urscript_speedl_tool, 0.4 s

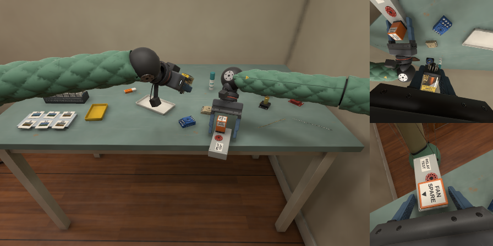R 143 503 579, -18 78 -59, -96 0 29, 82. L -4 337 633, 50 63 60, -77 0 64, 34. Camera 529, 0 62 79, 100 0 0

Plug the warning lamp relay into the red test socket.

speedl(in_tool([0.067, 0.004, -0.158, 0.00, 0.00, 0.00]), a=5) # right
rq_move(66) # right
speedl(in_tool([0.000, -0.001, -0.001, 0.00, 0.00, 0.00]), a=5) # left
rq_move(198) # left
